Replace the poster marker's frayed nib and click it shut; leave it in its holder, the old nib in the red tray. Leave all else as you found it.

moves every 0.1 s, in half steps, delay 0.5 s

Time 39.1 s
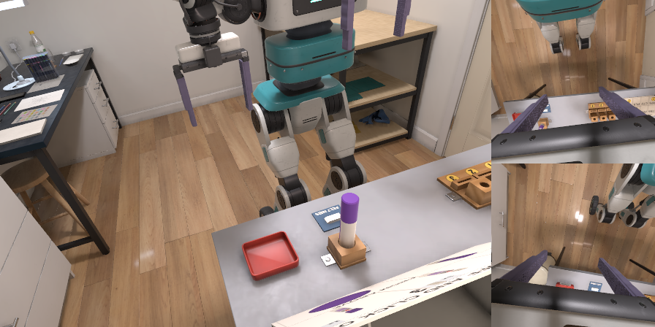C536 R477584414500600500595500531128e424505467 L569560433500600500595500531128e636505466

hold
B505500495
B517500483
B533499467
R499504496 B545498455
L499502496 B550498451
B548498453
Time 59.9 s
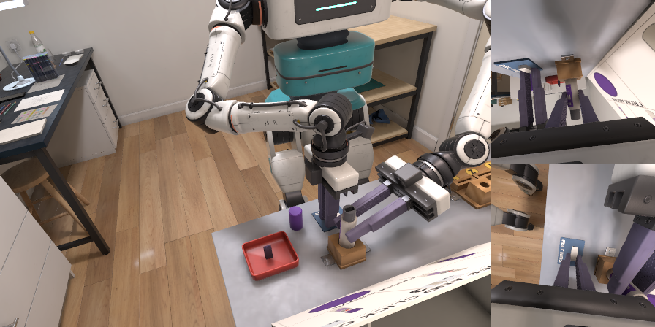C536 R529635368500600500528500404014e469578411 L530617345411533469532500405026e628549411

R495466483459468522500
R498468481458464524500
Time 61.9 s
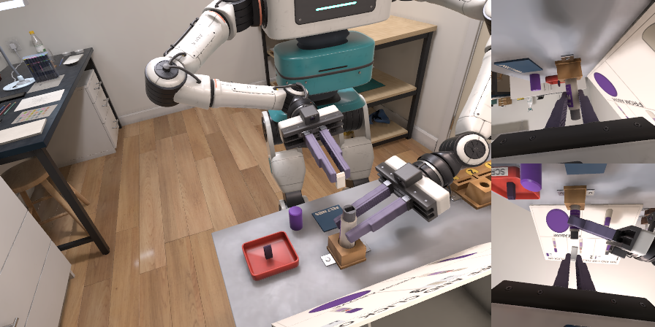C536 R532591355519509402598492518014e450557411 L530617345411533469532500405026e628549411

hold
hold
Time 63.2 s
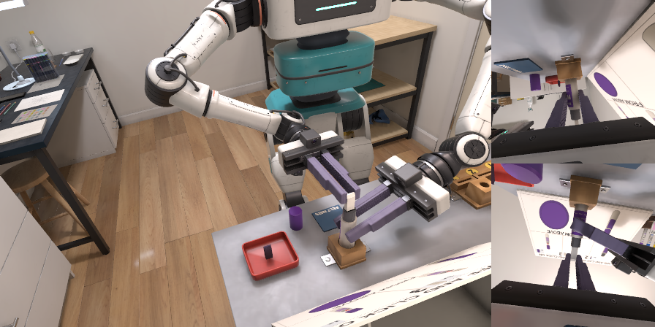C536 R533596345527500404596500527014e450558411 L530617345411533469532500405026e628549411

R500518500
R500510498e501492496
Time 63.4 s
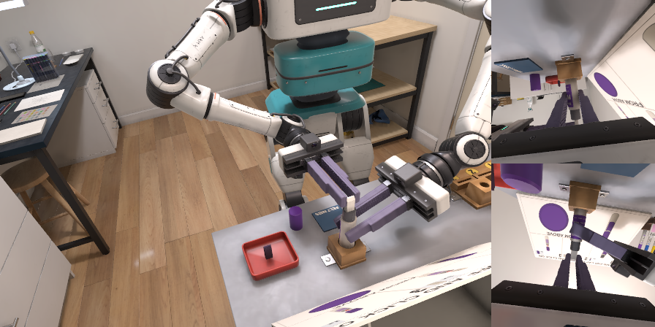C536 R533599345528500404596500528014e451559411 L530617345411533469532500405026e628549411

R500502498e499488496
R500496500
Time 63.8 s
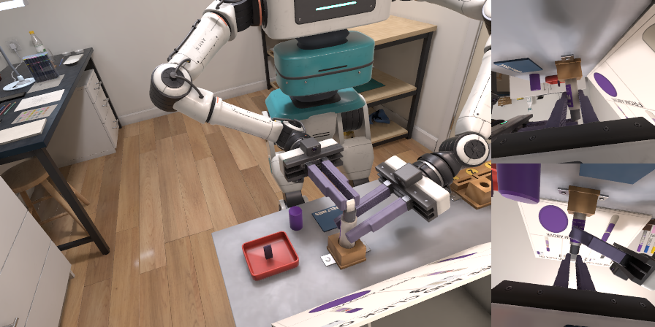C536 R533600345527498404596499527014e452561411 L530617345411533469533500405026e628549411

hold
hold
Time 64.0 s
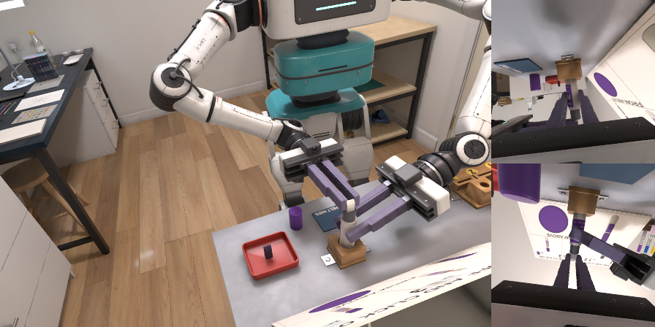C536 R533600345527499404596500527014e452561411 L530617345411533469533500405026e628549411

R500498500500500500518
hold
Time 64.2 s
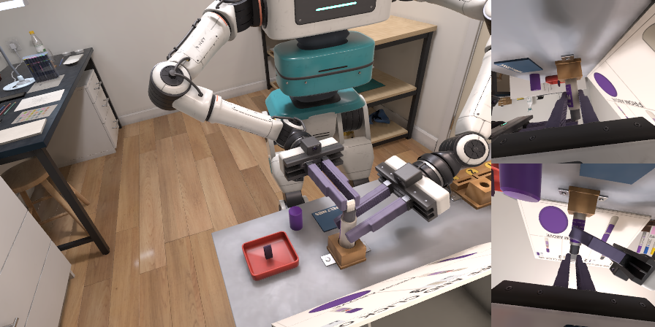C536 R533600345527500404596500527014e452560411 L530617345411533469532500405026e628549411

hold
R500498502
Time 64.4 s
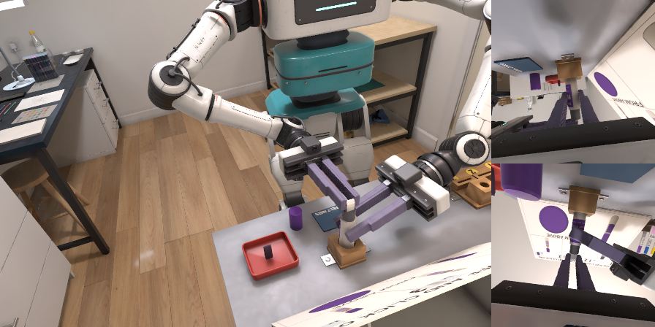C536 R533600345527500404596500527014e452560411 L530616345411533470532500405026e628548411

R496496509
R492498521504500501518
R482504537514500503500
R467512550525500507500e457472522
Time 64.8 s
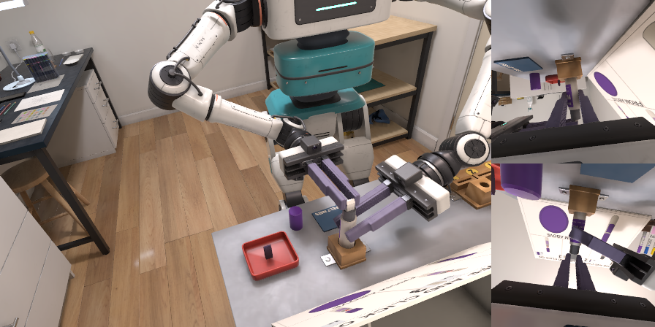C536 R533600345527500404596500527014e452560411 L530616345411533470532500405026e628548411

R453528558542500513500e443450529
R442542562556500516500e435438540
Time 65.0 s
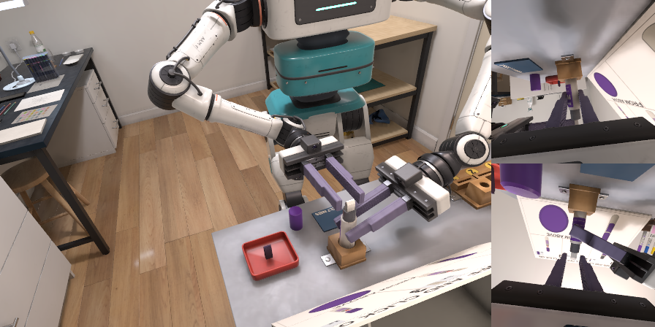C536 R533599346527500404596500527032e452560411 L530617345411533470532500405026e628549411

R438548565562500517500e435434548
R437550567563500519500e447438548
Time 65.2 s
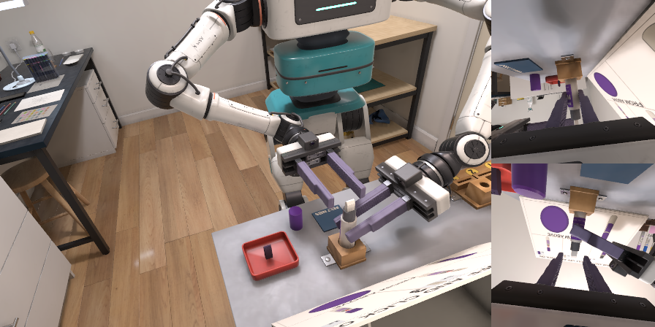C536 R532599349527503404596500527050e450559412 L530617345411533469532500405026e628549411

R449556557554500515500e464454535
R464560544541500511500e481480521
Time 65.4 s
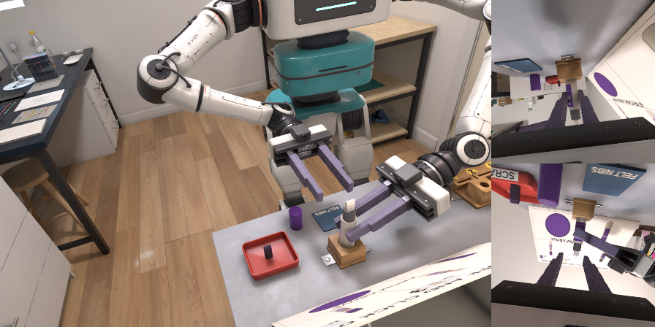C536 R528601355527515405596500527050e445556414 L530617345411533469532500405026e628549411

R479554522525500507500e489508512
R491542506
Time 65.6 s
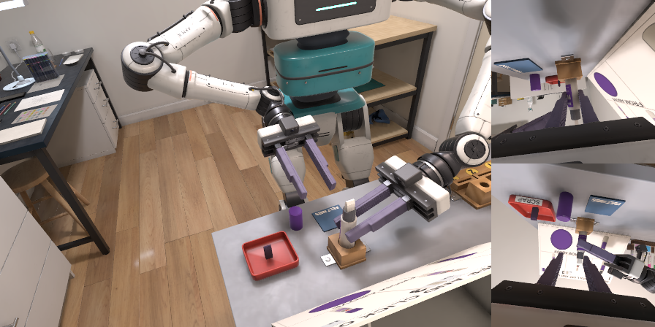C536 R521606362525538411596500527050e438550418 L530617345411533469532500405026e628549411

R496524499504500501500
R500508500502500500500
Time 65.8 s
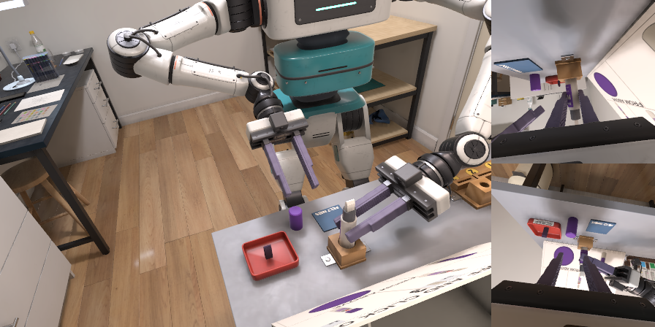C536 R514611369522558422596500527050e432543424 L530617345411533469532500405026e628549411

hold
hold
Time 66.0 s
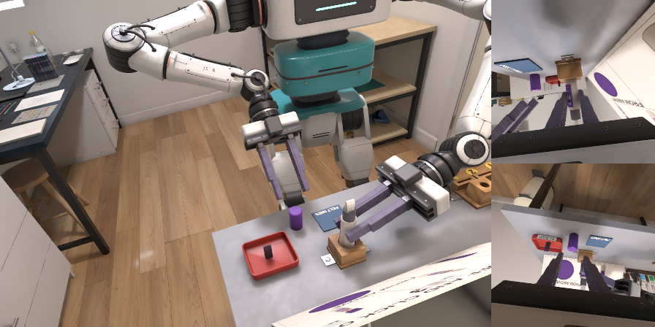C536 R511617373520569430596499527050e430540426 L530617345411533469532500405026e628549411

R504506493500500500496
R505516485
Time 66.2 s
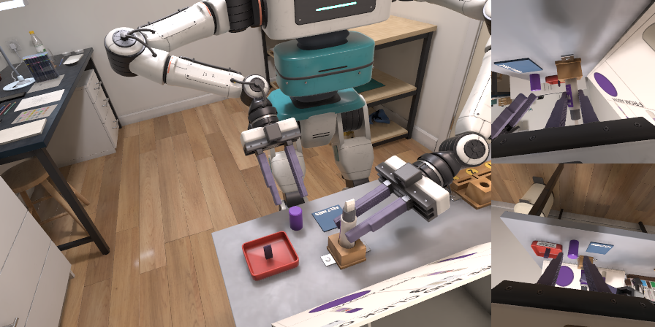C536 R510622373520570432596500527050e429543427 L530617345411533469532500405026e628549411

R507528475
R507532469
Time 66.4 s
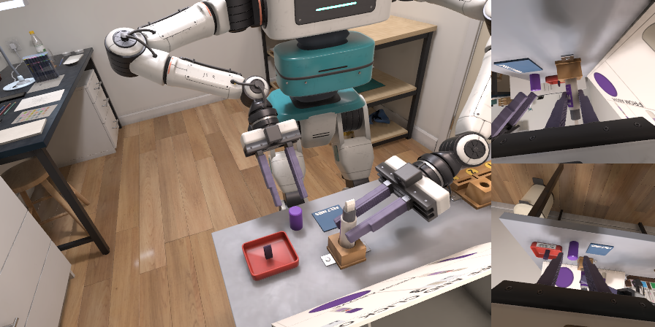C536 R510622373520571432596499527050e429543427 L530617345411533469532500405026e628549411

R506528473
R504520480498500502500
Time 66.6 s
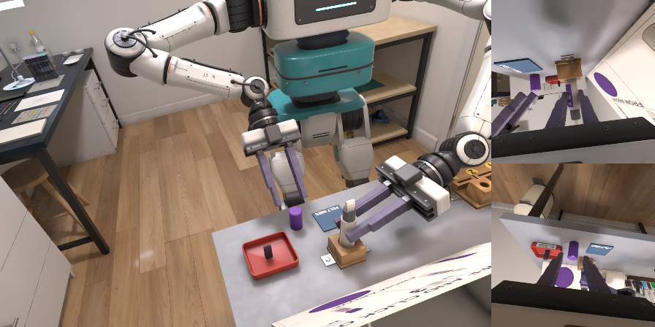C536 R511622373519571432596499527050e429543427 L530617345411533469532500405026e628549411

R504510491
R500502498500500500500
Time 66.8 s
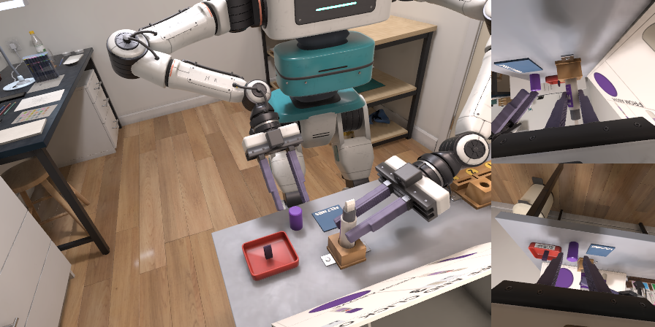C536 R511625371519571432596500527050e431544425 L530617345411533469532500405026e628549411

hold
R500500500500500500460
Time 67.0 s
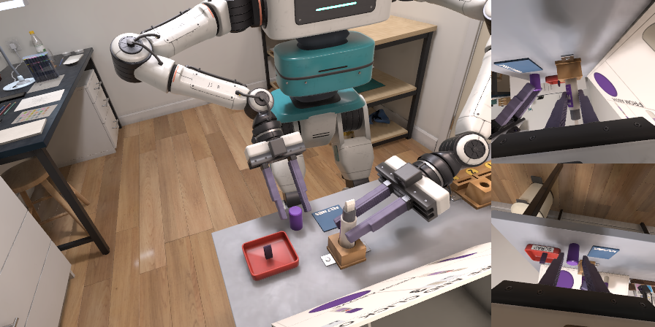C536 R512628367519571432596500527046e433546423 L530617345411533469532500405026e628549411

R500500500500500500460
R500500500500500500460
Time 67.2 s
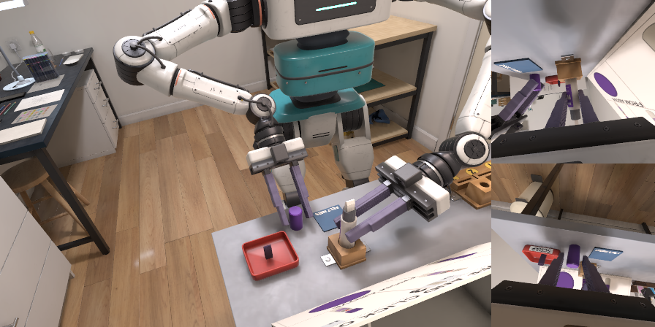C536 R512630366519571432596500527046e434547422 L530617345411533469532500405026e628549411

R500500500500500500464
hold
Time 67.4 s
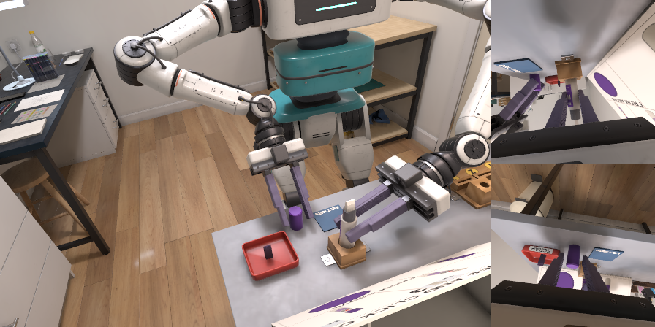C536 R512630366519571432596500527046e434547421 L530617345411533469532500405026e628549411

hold
hold
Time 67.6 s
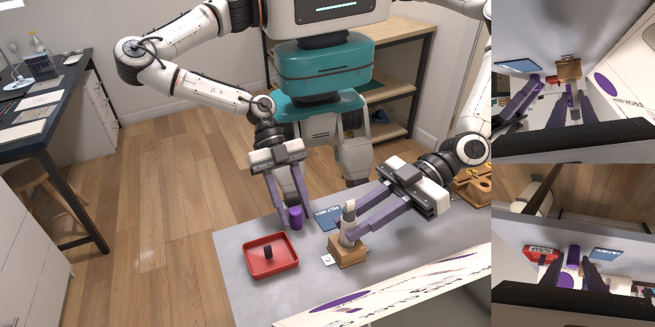C536 R512630366519571432596500527045e434547422 L530617345411533469532500405026e628549411

hold
hold
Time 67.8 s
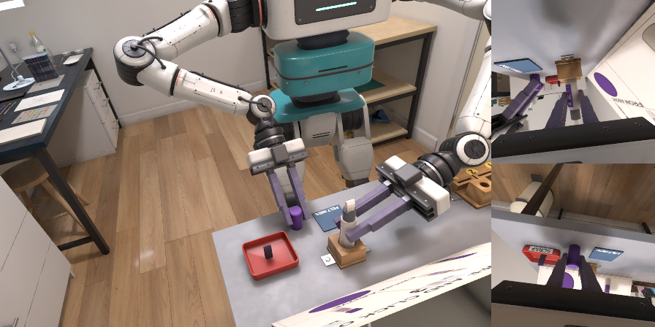C536 R512630366519571432596500527029e434547422 L530617345411533469532500405026e628549411

hold
R500484500
R500462500e493478505
R503434496e491458504
R508412491e491450504
R518404481e503448496 Le500500500
R528404471
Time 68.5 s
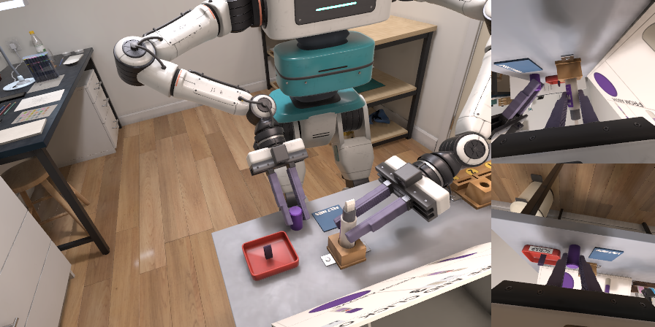C536 R512630366519571432596500527029e434547422 L530617345411533469532500405026e628549411

R536404463
R541408460
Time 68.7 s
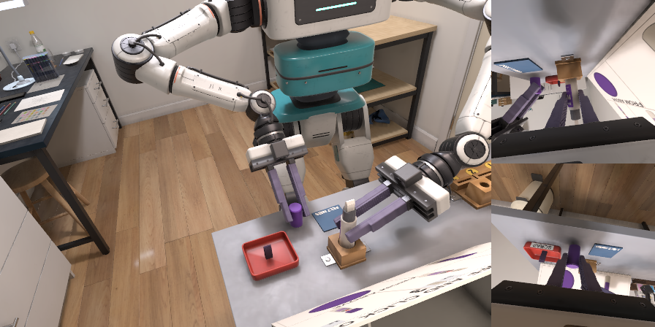C536 R513626366519571432596500527029e434545422 L530617345411533469532500405026e628549411

R547426452e543450468
R552448445e553462462
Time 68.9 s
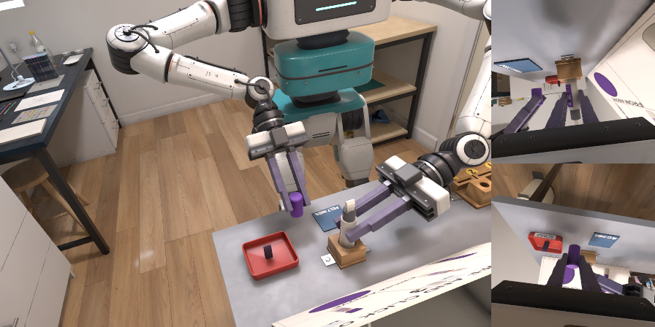C536 R513616365519570432596500527029e433539423 L530617345411533469532500405026e628549411

R555476444e555482460
R549504449
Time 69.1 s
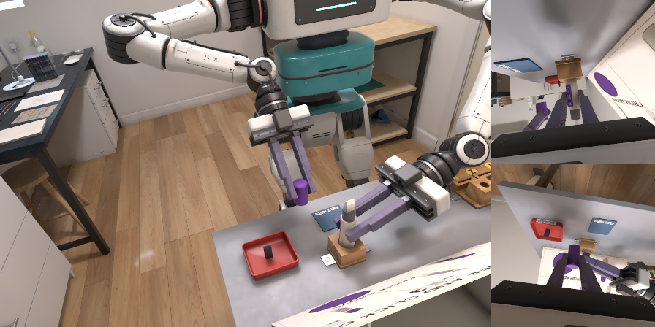C536 R516606362519571432596500527029e434534421 L530617345411533469532500405026e628549411

R531526468
R513538486
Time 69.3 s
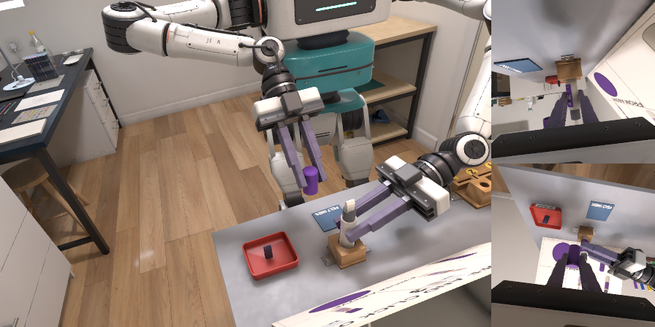C536 R521595357519571432596500527029e437528419 L530617345411533469532500405026e628549411

R503536496
R500524500
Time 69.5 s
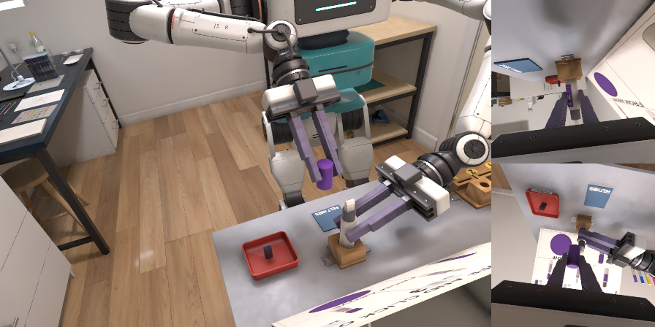C536 R527589351519571432596500527029e443524414 L530617345411533469532500405026e628549411

R500510500
hold
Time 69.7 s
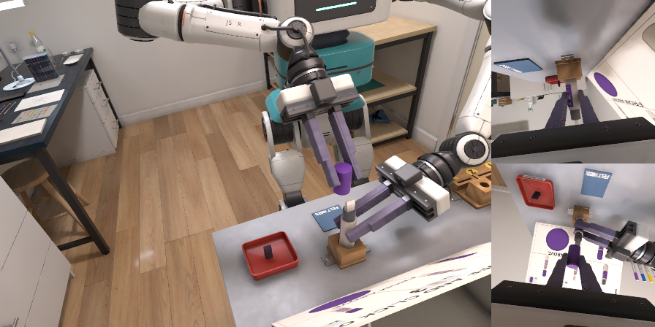C536 R532589345519571432596500527029e450523410 L530617345411533469532500405026e628549411

hold
R500502500
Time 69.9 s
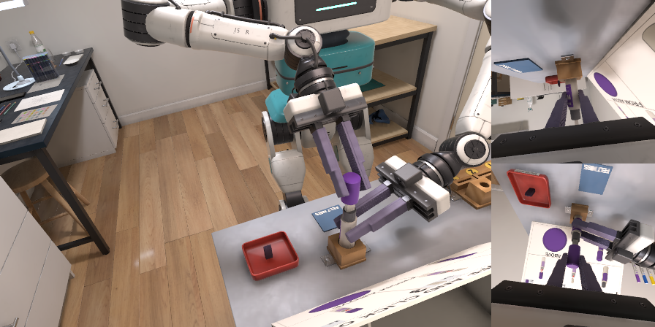C536 R534593343519571432596500527029e452526408 L530617345411533469532500405026e628549411

hold
R500508498
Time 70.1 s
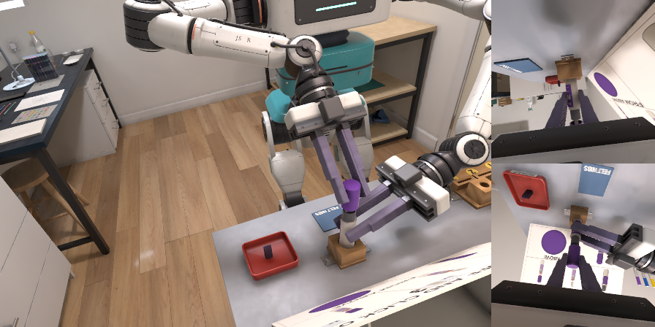C536 R534596343519570432596500527029e452527408 L530617345411533469532500405026e628549411

R500514500
R500518500
R500520500
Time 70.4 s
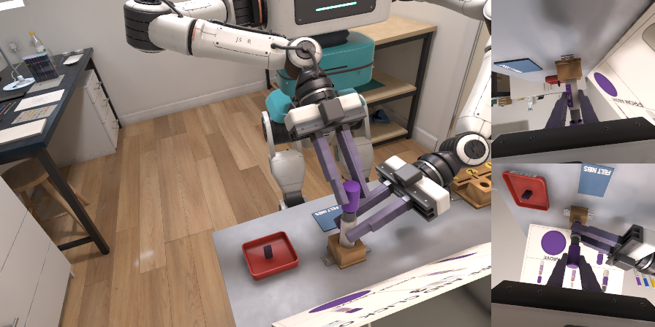C536 R534596343519570432596500527029e452528408 L530617345411533469532500405026e628549411

R500522500
R500522500
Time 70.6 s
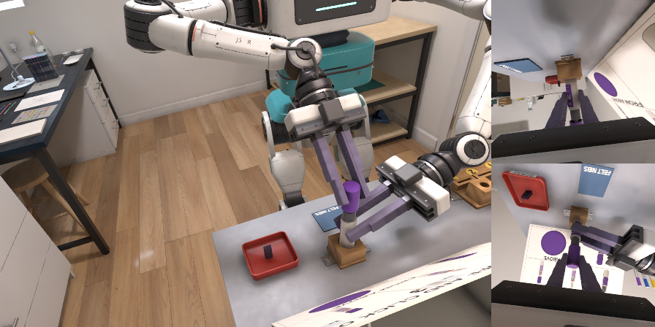C536 R534597343519570432596500527029e452528408 L530617345411533469532500405026e628549411

R500520500e505504497
R500520500
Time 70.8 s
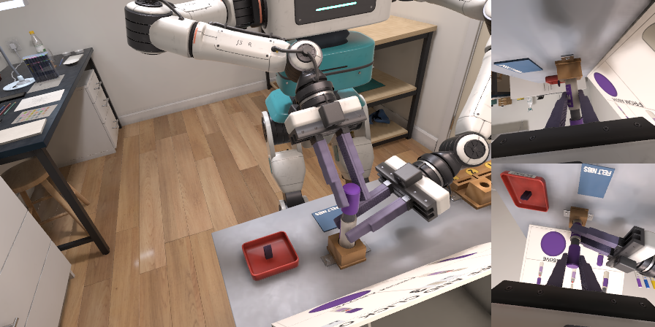C536 R534598343519571432596500527029e452529407 L530617345411533469532500405026e628549411

R498522502
R498524502
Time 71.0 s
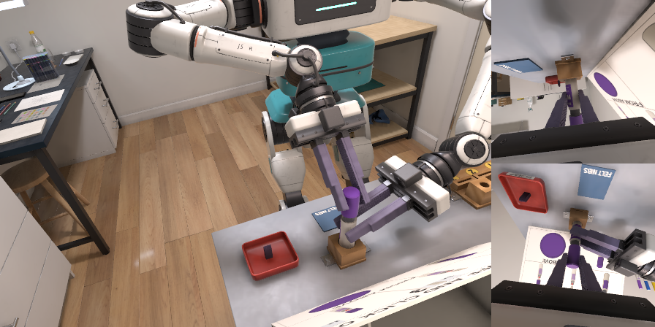C536 R534600343519571432596500527029e452530407 L530617345411533469532500405026e628549411

R498518500
R498512500
